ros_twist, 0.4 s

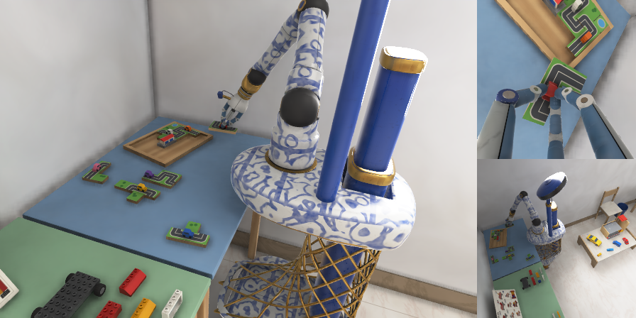R 393 -333 841, 47 3 -88, 7 -100 0, 7, tips 0 -25 146, 5 1 147, -5 1 147. Base. Camera -23 889 1436, 23 -83 -51, -95 -31 7

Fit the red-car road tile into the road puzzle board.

twist: {linear: {x: 0.000, y: 0.000, z: 0.000}, angular: {x: 0.00, y: 0.00, z: 0.00}}
gripper: {position: 0.017}
thumb: {thumb_x: 0.000, thumb_y: 0.000, thumb_z: 0.000}
index: {index_x: 0.000, index_y: 0.000, index_z: 0.000}
middle: {middle_x: 0.000, middle_y: 0.000, middle_z: 0.000}
cmd_vel: {linear: {x: 0.173, y: -0.101}, angular: {z: -0.004}}
